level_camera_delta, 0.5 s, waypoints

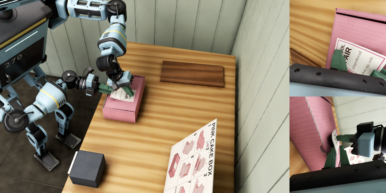R -164 1021 895, 97 17 -19, 17 -98 -3, 12. L -72 1026 882, 46 88 -8, -87 47 16, 0. Base. Camera 1118, 0 77 64, 100 1 0

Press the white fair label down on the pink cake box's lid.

R439483466500501500500 L499496500500500501500 B500500500
